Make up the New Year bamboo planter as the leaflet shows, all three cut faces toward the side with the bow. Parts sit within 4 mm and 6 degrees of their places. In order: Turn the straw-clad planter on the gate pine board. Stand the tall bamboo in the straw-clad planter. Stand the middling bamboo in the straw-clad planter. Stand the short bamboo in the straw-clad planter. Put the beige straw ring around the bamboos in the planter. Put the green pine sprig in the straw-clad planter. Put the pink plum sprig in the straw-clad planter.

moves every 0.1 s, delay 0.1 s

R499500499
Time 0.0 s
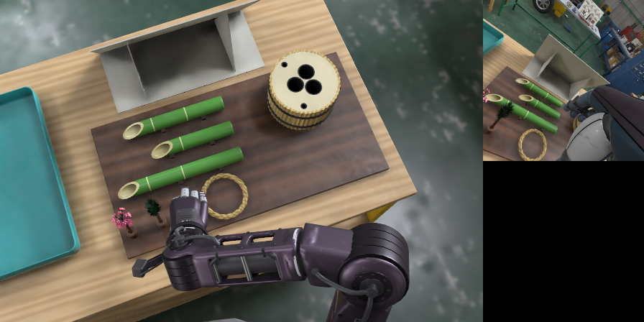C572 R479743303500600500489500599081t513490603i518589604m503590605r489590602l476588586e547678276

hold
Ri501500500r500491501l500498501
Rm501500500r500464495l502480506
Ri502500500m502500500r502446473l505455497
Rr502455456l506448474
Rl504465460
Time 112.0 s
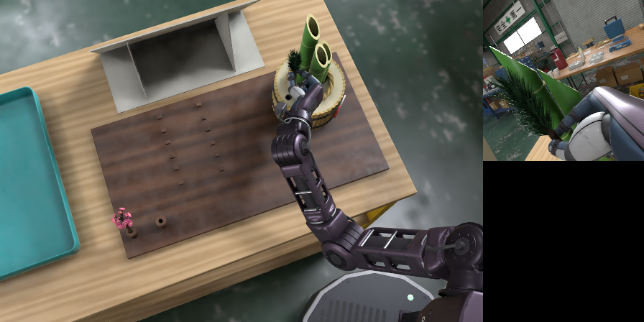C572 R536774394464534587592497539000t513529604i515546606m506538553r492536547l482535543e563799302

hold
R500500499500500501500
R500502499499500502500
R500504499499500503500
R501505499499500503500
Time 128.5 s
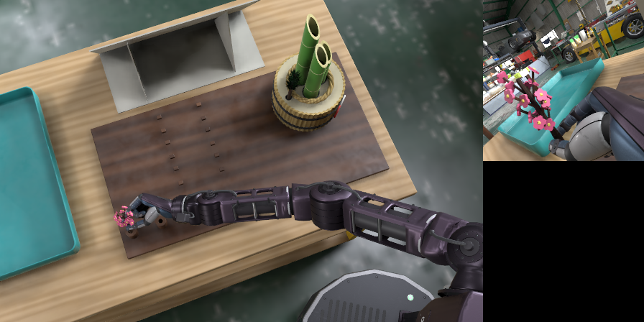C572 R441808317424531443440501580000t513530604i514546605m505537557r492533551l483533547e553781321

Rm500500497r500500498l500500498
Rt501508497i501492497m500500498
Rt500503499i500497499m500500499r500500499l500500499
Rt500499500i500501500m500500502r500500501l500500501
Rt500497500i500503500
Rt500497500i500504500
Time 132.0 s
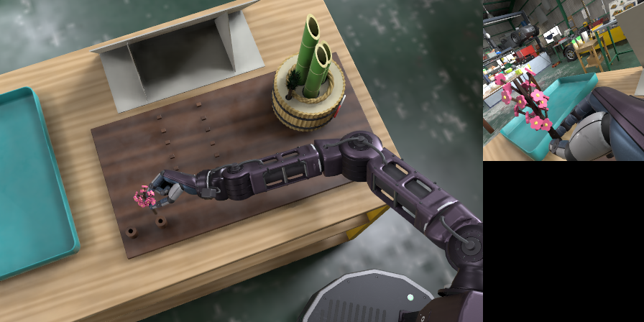C572 R464788329430540441436500577000t513530604i513547605m505538553r491535547l482535543e573769349

R550483526504498494500
R550484526504499494500
R551484527504500495500
R552484528505501495500
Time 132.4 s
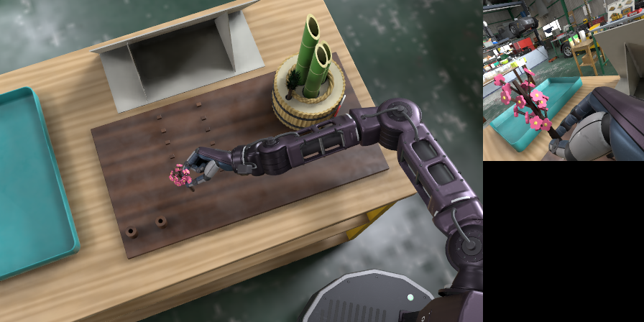C572 R481783338433548444436501577000t513530604i513547605m505538553r491535547l482535543e591758361

R552485528504502495500
R552485527504502495500
R552486526504502496500
R553487525504502497500
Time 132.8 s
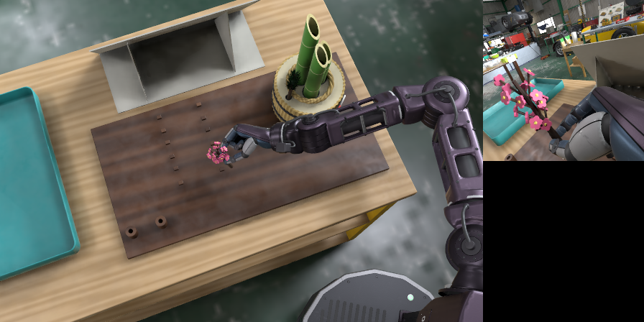C572 R502777350434555449439500579000t513530604i513547605m505538553r491535547l482535543e611745365

R552488524503503497500
R553488525503503498500
R552488525502503499500e548465487
R552489525502502499500e546467483
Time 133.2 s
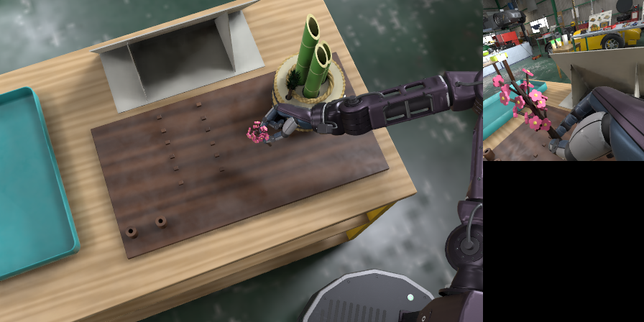C572 R523773360433559454442499582000t513530604i513547605m505538553r491535547l482535543e630730362

R552489526502502500500
R552490527502502501500
R551490529502502502500
R548492532501502503500
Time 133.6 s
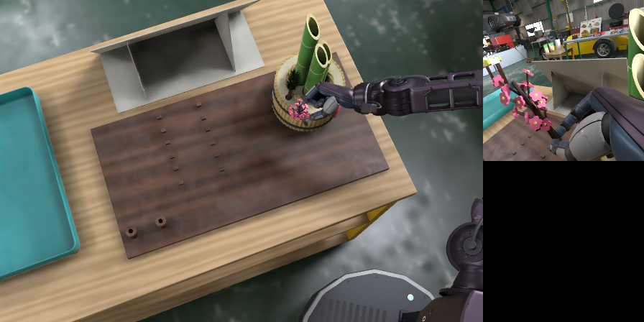C572 R544768371431559458445496583000t513531604i513547605m505538553r491535547l482535543e646718353

R545492537501502503500
R542493540501503504500
R537494544500503504500
R531495547500504505500e497501502
